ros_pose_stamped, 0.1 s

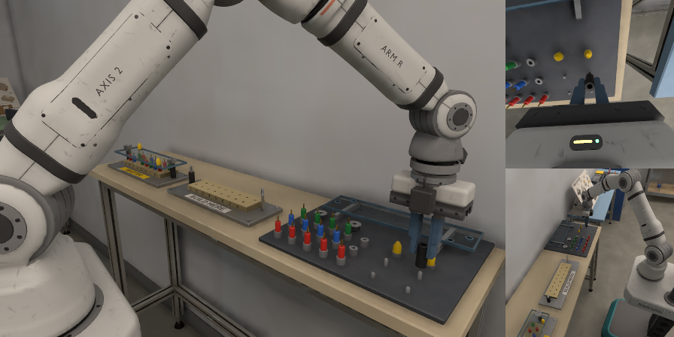R 591 -264 69, 0 -1 -100, 15 -99 1, 17. Base. Camera 48 -515 373, 58 76 -29, 80 -61 -1
pose: {position: {x: 0.5913, y: -0.2638, z: 0.0693}, orientation: {x: 0.997, y: 0.074, z: -0.001, w: 0.003}}
gripper: {position: 0.0169}
base: {forward: 0.0000, left: 0.0000, turn_left: 0.000}

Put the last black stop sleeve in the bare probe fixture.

pose: {position: {x: 0.5902, y: -0.2559, z: 0.1160}, orientation: {x: 0.997, y: 0.074, z: -0.001, w: 0.003}}
gripper: {position: 0.0000}
base: {forward: 0.0001, left: 0.0000, turn_left: 0.000}
